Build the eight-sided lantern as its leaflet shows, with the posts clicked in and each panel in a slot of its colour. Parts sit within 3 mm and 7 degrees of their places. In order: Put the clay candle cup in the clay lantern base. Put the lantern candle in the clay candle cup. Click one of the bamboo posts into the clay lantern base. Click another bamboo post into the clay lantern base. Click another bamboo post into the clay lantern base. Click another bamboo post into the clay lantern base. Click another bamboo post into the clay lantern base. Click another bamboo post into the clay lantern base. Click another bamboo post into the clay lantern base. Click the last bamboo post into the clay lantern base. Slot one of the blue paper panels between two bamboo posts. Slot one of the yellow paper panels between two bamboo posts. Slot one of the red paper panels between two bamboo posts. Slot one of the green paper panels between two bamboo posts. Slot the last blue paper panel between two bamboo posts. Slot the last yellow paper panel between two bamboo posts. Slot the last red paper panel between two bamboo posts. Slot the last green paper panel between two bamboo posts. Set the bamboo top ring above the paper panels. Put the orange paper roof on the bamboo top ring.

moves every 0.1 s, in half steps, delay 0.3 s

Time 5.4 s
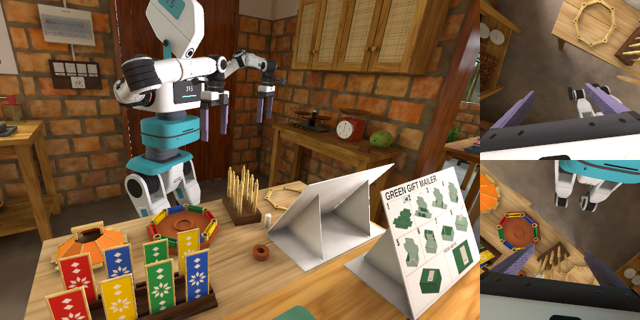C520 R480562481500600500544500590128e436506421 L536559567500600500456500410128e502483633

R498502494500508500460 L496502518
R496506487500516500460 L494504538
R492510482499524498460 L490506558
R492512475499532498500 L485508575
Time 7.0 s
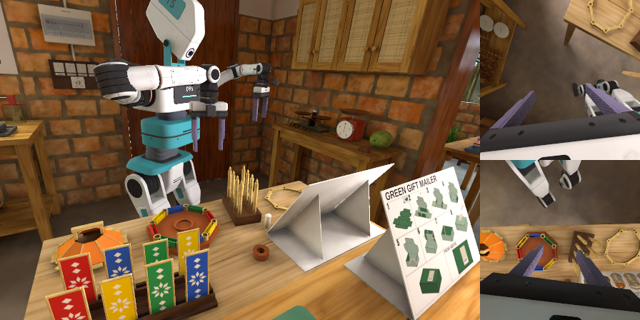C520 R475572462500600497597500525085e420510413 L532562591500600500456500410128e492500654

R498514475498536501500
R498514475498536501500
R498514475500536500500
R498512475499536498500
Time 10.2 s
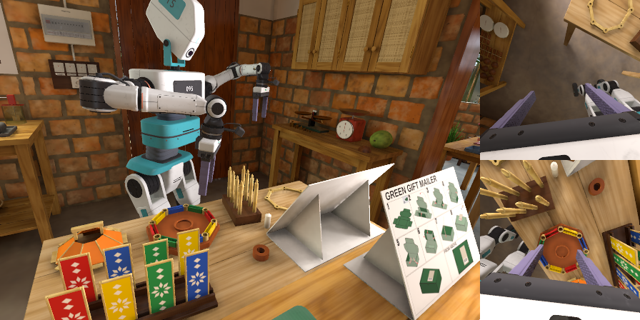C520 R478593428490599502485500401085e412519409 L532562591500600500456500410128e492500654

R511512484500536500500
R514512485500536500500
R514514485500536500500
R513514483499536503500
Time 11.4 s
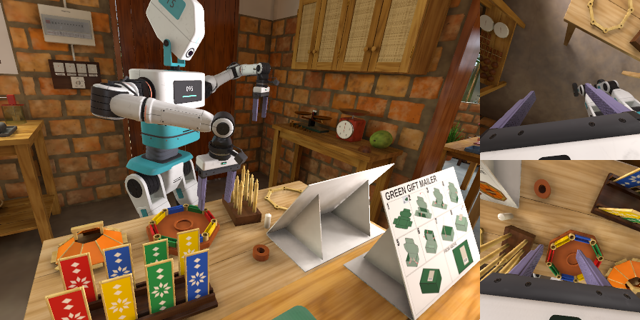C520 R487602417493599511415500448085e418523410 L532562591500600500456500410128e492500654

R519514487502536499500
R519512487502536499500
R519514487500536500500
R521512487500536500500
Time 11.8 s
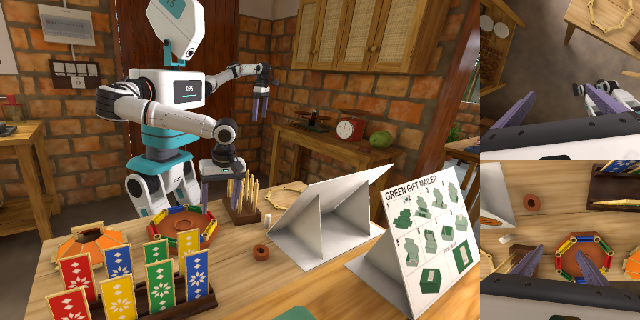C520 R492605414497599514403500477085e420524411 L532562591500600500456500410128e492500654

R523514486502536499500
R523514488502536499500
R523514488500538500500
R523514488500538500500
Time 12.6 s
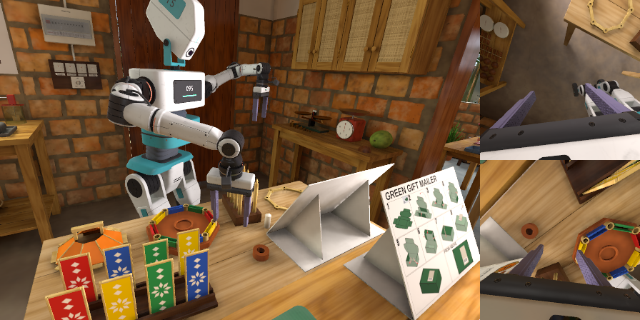C520 R502611409505599516405499531085e427528414 L532562591500600500456500410128e492500654

R525514487500536500500
R526514489500536500500
R526514489499536498500
R526514489501536497500
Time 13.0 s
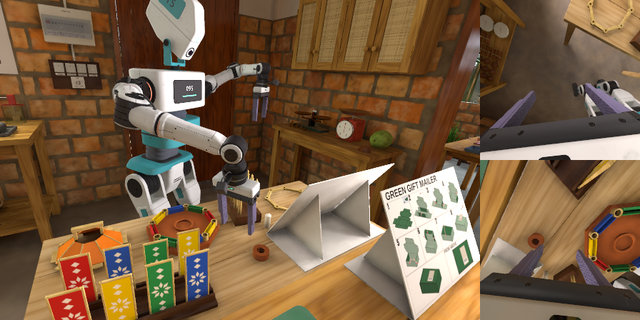C520 R508614406510599514419500559085e430530415 L532562591500600500456500410128e492500654

R528514489502536499500
R530512490500536500500
R530512490499536498500
R528514489499536498500
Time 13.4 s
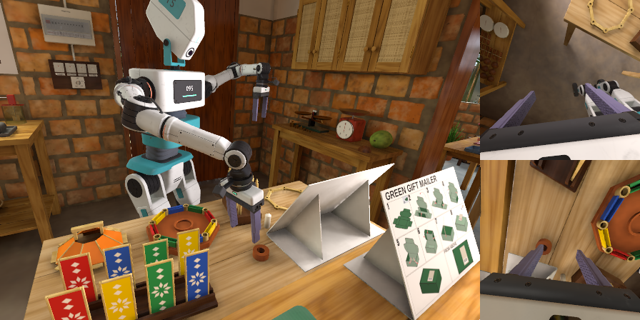C520 R514617404514598512439499579085e435532418 L532562591500600500456500410128e492500654

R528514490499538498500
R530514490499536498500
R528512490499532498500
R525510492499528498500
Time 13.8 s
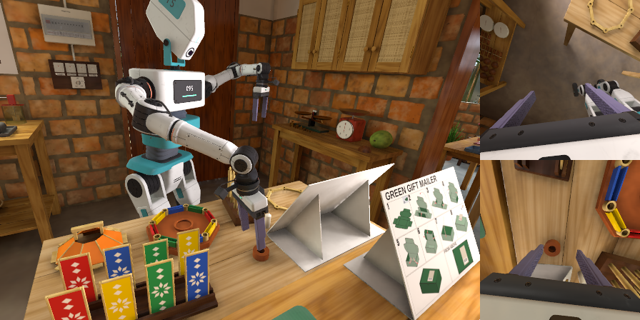C520 R521620401518598507465500593085e440534421 L532562591500600500456500410128e492500654

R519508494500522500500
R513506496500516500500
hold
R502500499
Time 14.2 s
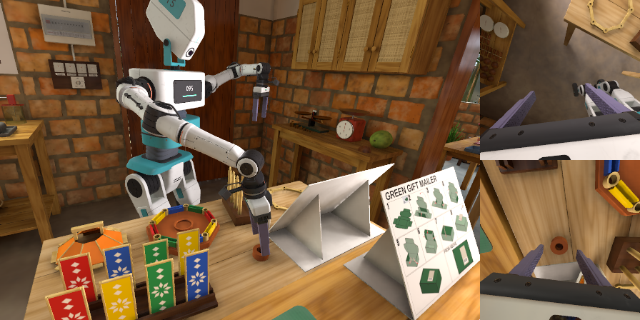C520 R526623400519598504484499599085e446537426 L532562591500600500456500410128e492500654

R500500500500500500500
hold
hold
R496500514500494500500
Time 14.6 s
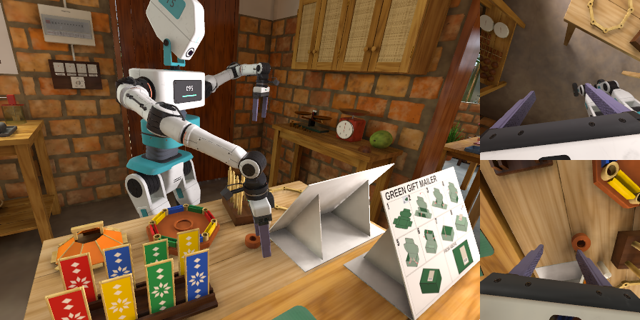C520 R526623400519598503486500599085e447537427 L532562591500600500456500410128e492500654

R492500526500486500500
R485500537500478500500
R482500546500474500500
R485500543500476500500e477484482
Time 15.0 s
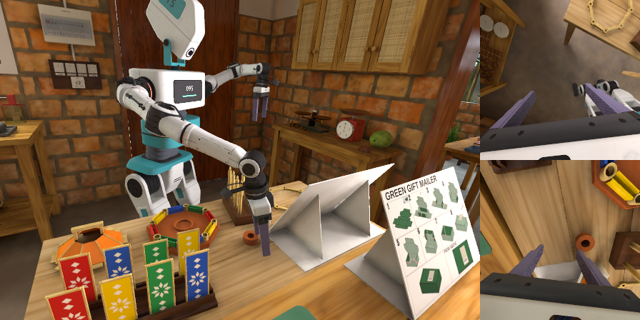C520 R525623404519598504479500598085e444536425 L532562591500600500456500410128e492500654

R488500534500482500500
R492502522502488499500
R495502510502494499500
R497502505
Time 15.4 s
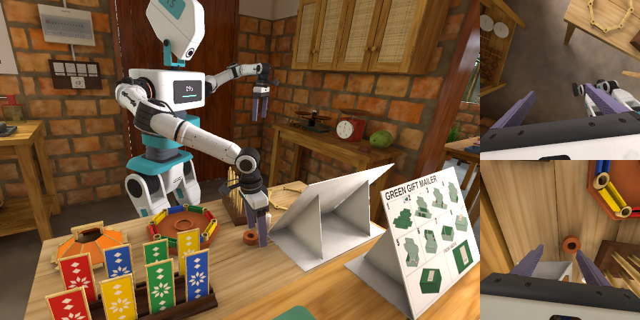C520 R522623412519598507463501593085e439533421 L532562591500600500456500410128e492501654

R499500503500498500500
R500500500
hold
hold
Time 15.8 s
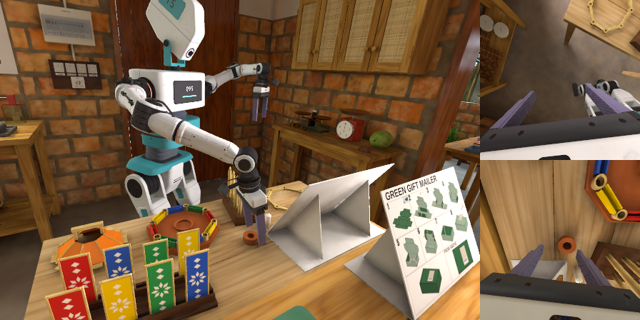C520 R521623413519598508461500592085e438533420 L532562591500600500456500410128e492500654

hold
R496500512
R491500522
R491500518
R495500510
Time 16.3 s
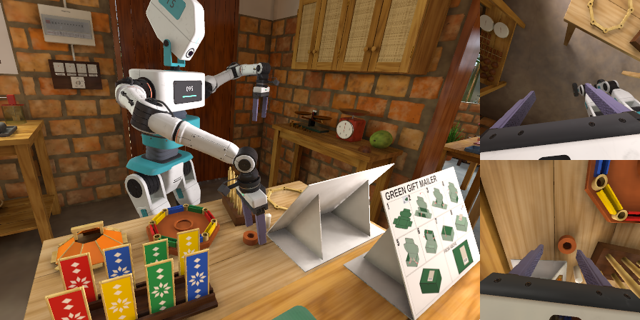C520 R521623413519598508461500592085e438533420 L532562591500600500456500410128e492500654

R497500505
R499500503
hold
hold
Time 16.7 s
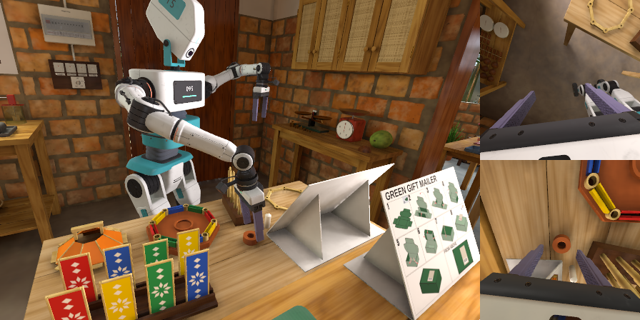C520 R520623417519598508461500592085e436532419 L532562591500600500456500410128e492500654

hold
R500518500501500502500
R499536503
R501536502
R500526500
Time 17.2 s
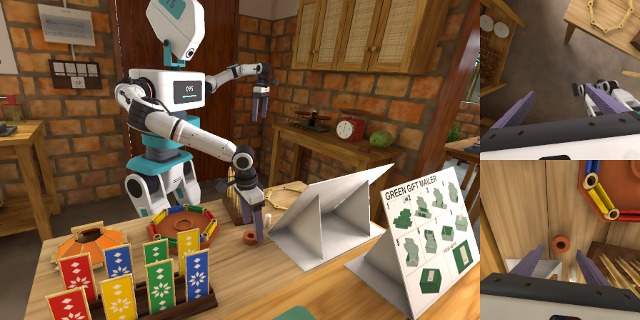C520 R520624417519598508461500592085e437533419 L532562591500600500456500410128e492500654

R500514500
hold
hold
R500500500500502500460
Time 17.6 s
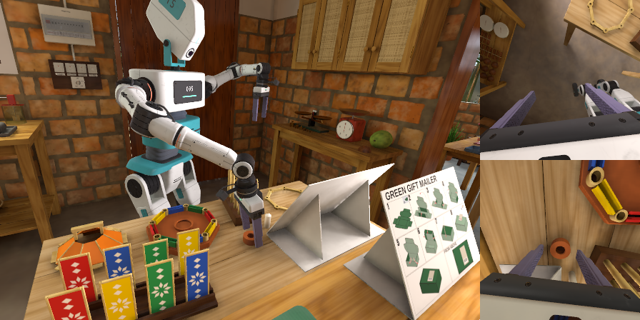C520 R519631417518598508461499592085e438537420 L532562591500600500456500410128e492500654

hold
hold
hold
hold
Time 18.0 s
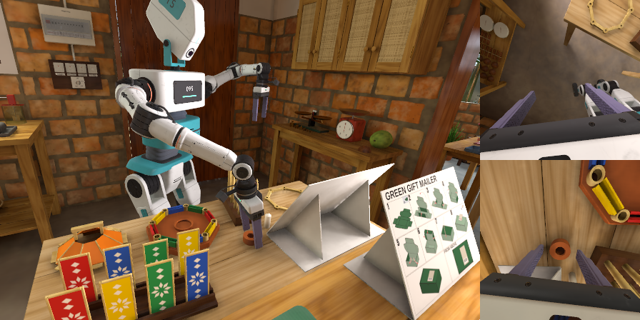C520 R520631417518598508462500592085e438537420 L532562591500600500456500410128e492500654

hold
hold
hold
hold
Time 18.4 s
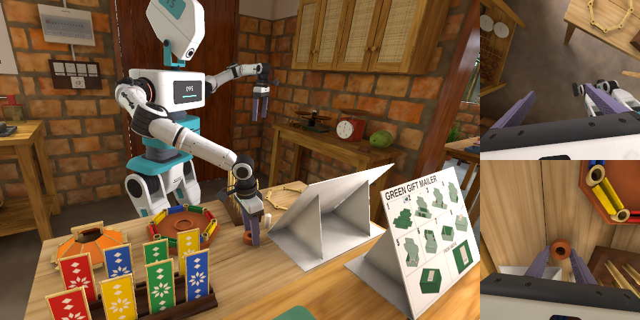C520 R520631417518598508462500592051e438537420 L532562591500600500456500410128e492500654

R500500500500500500490
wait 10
R498478501
R492454501500498500500
R473438503500492500500
R451436510500486500500
R425448515500480500500
R405468517501476502500
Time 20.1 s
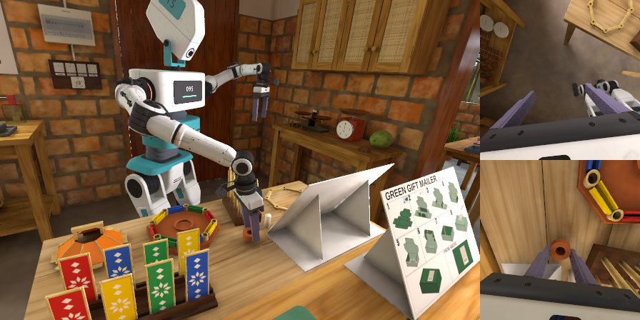C520 R517622418518598508459500591051e434531417 L532562591500600500456500410128e492500654

R394486519503474501500
R393496519503474501500
R393500519501472502500e409492486
R393502519501472504500e411494492
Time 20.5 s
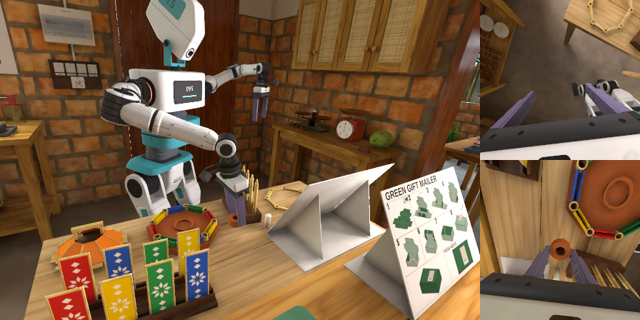C520 R500614421517598510446501584051e414526409 L532562591500600500456500410128e492500654

R394504519501474502500e411502498
R400508517501476502500e415504503
R422510513501480502500
R446516510503486501500
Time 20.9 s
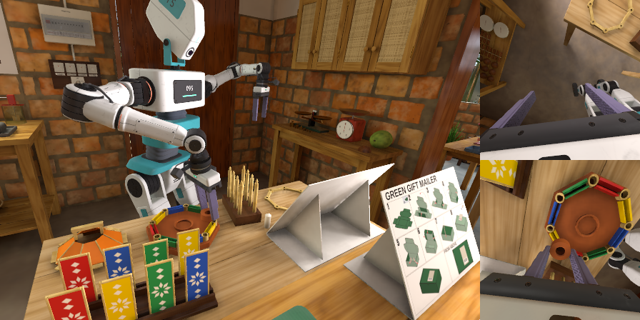C520 R476615424514598513430501572051e393525408 L532562591500600500456500410128e492500654

R470518504501492502500
R485516501501496502500
R494510502
hold
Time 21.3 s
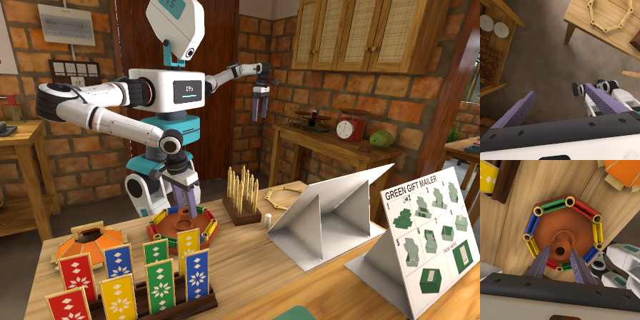C520 R461617427512598516421500562051e382526409 L532562591500600500456500410128e492500654

R500500500
hold
hold
R502502499
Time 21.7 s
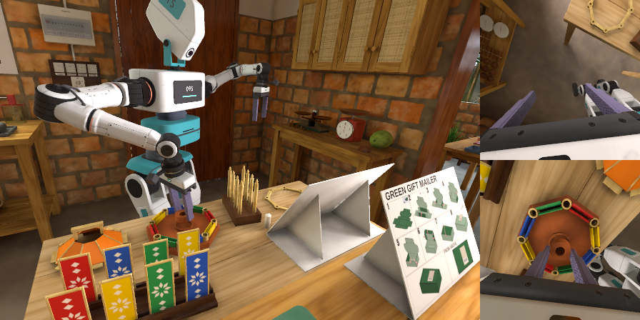C520 R460619427511598516421499561051e382526409 L532562591500600500456500410128e492500654

R504506499
R504510499
R502510499
R500508500
R500508500
R500510500
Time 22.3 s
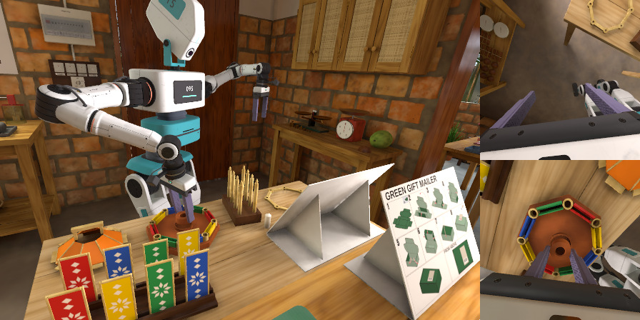C520 R461621427511598516421499561051e384527409 L532562591500600500456500410128e492500654

R500510500
R500510500
R500510500
R500508500
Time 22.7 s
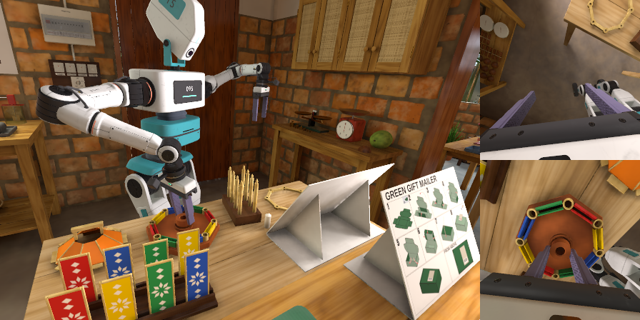C520 R461623427511598516421499561051e384527409 L532562591500600500456500410128e492500654

R500508500
R500508500
hold
hold
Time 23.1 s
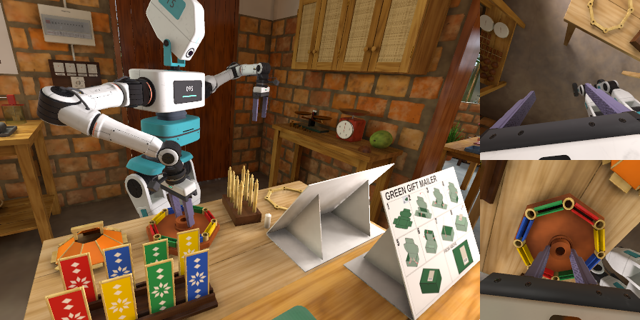C520 R461625427511598516421499561051e385528409 L532562591500600500456500410128e492500654

hold
R500500500
hold
hold
hold
R500500500500500500521
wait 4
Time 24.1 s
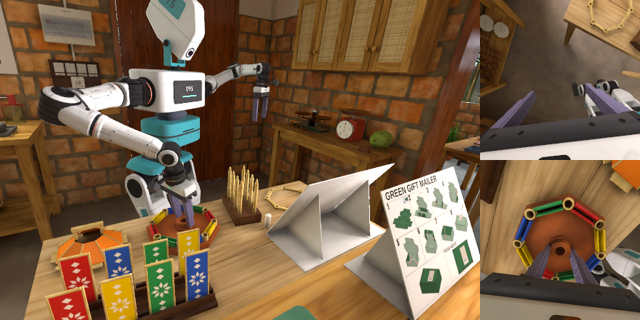C520 R461625427511598516421499561051e385528409 L532562591500600500456500410128e492500654

hold
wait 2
R502484499
R506468498500498500478
R522464490498496501500
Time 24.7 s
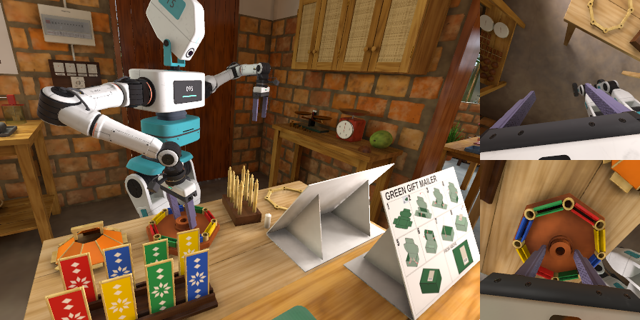C520 R460625427511598516421499561072e385528409 L532562591500600500456500410128e492500654

R544468481497492503500
R568474475495486504500
R583482472495484504500
R593488475494482502500
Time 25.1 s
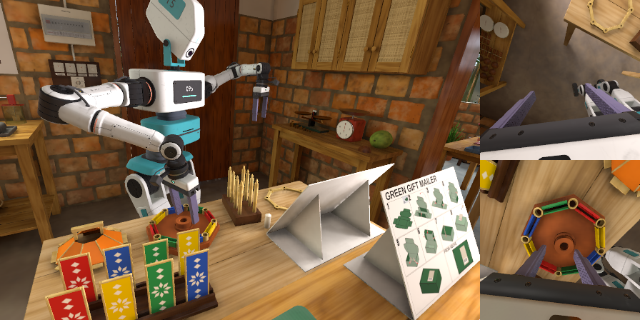C520 R466618425510598515419499558072e389526408 L532562591500600500456500410128e492500654

R595492483492482503500e604492509
R597496493492480503500
R597498501492480503500
R596502510492480501500
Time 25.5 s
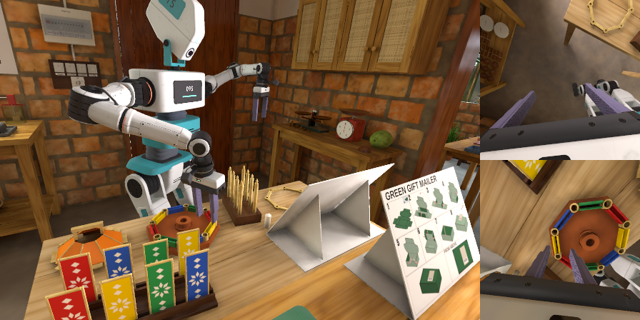C520 R486615420505599512411499546050e411525409 L532562591500600500456500410128e492500654

R594502517492480501500
R592502528492482501500
R591504537492482501500
R584506543492482501500
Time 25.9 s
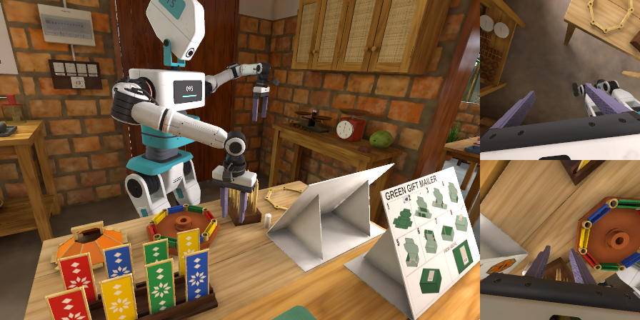C520 R507615422501600508405499532050e434527417 L532562591500600500456500410128e492500654

R577506546491482499500
R562504540493486498500
R545502533496490499500
R529502522497494499500
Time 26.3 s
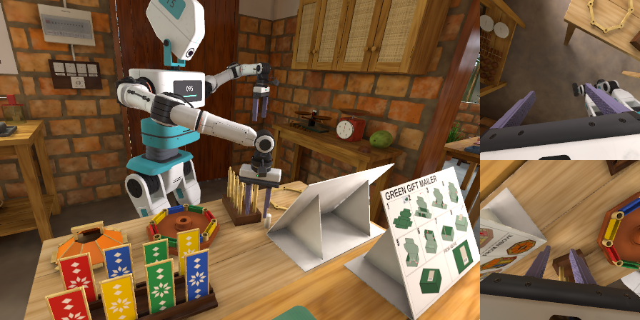C520 R528616433500600502401499516050e453530432 L532562591500600500456500410128e492500654

R517502513
R508502504497498499500
R503500501
hold
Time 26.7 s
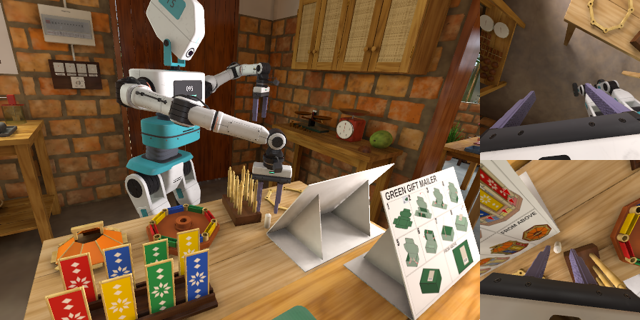C520 R533616437500600501401499513050e460532441 L532562591500600500456500410128e492500654

hold
hold
R504514499
R506528500
R505538503
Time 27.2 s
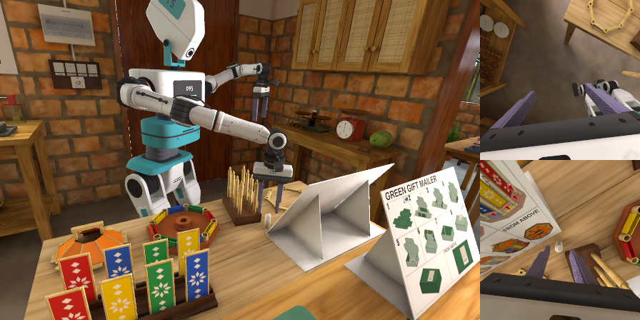C520 R533616437500600500401500512050e460532441 L532562591500600500456500410128e492500654

R503540501
R500532500
R501520497
hold
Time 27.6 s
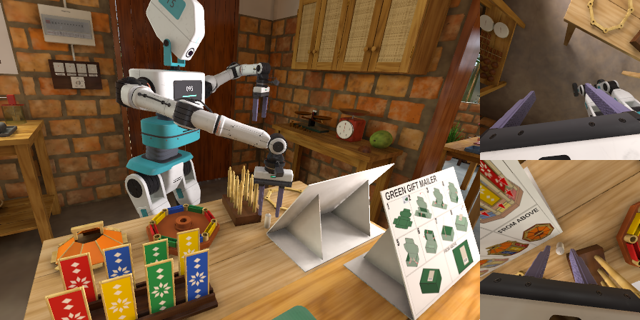C520 R534624438500600500401500512050e462537445 L532562591500600500456500410128e492500654

R500502500
hold
R500500500500502500465
hold
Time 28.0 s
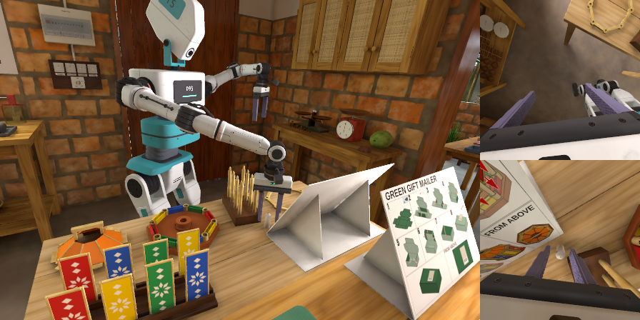C520 R534627437500600500401500512050e463539446 L532562591500600500456500410128e492500654

hold
hold
hold
hold
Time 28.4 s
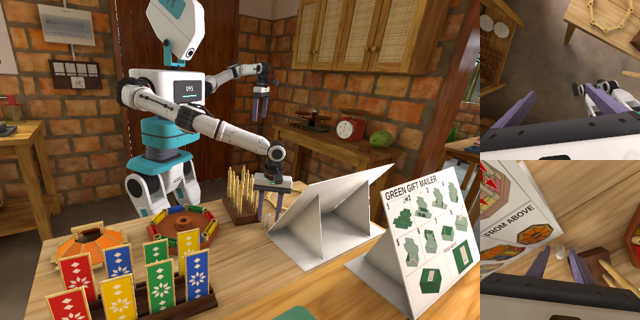C520 R534627437500600500401500513050e463539446 L532562591500600500456500410128e492500654

hold
hold
hold
R500500500500500500490
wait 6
R497480497
R491458492
R473444477
